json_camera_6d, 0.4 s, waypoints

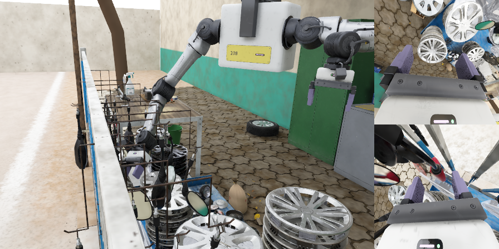R -238 209 1201, -30 78 -55, -83 7 56, 62. L 428 -63 863, -9 96 25, -85 -20 48, 94. Base. Camera 1584, 2 -95 -30
{"right": {"position": [-0.238, 0.209, 1.201], "rotation": [-0.472, -0.622, -0.625, -0.827, 0.067, 0.558], "gripper": 0.062}, "left": {"position": [0.428, -0.063, 0.863], "rotation": [-0.512, 0.171, -0.841, -0.854, -0.200, 0.480], "gripper": 0.094}, "base": [0.000, 0.000, 0.000]}

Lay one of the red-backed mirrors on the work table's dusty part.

{"right": {"position": [-0.257, 0.263, 1.168], "rotation": [-0.478, -0.621, -0.621, -0.819, 0.059, 0.571], "gripper": 0.062}, "left": {"position": [0.428, -0.063, 0.863], "rotation": [-0.512, 0.171, -0.841, -0.854, -0.200, 0.480], "gripper": 0.094}, "base": [0.000, 0.000, 0.000]}
